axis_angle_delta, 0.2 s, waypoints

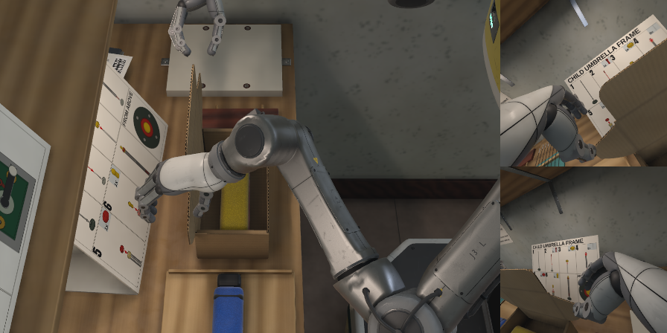R 621 -238 947, 0 77 -64, 100 0 0, 32, tips 15 26 134, 25 75 135, 7 75 135, -11 75 131. L 639 147 946, 18 0 -98, -98 -1 -18, 59, tips 12 -13 134, 25 -89 136, 7 -88 135, -11 -89 132. Base. Camera 500 921 1993, 1 -63 -77, -100 -1 -1

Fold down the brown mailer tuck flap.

right position: 0.0 0.0 0.0; gripper: 3.2; thumb: 0.0 0.0 0.0; index: 0.0 0.0 0.0; middle: 0.0 0.0 0.0; ring: 0.0 0.1 0.0
left position: 0.0 -1.5 -0.1; gripper: 7.1; thumb: -0.1 0.7 0.0; index: 0.0 -0.7 0.0; middle: 0.0 -0.8 0.0; ring: 0.0 -0.7 0.0
base: 0.0 0.0 0.0
